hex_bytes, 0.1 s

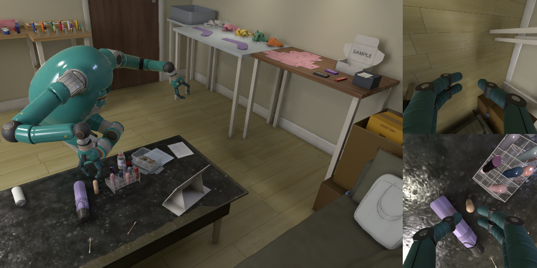R -446 911 1110, 7 100 2, 99 -7 -11, 28, tips 0 -23 145, 12 22 147, -12 22 147. L -57 864 1964, 49 86 12, 74 -48 46, 27, tips 0 23 145, 12 -21 146, -12 -21 146. Base. Camera 1438, 3 51 86, 100 -6 0

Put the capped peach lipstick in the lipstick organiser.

80180284E8377EA86FC7B800800800800800800800800800800800800800800800C76800800800800800800800800800800800800
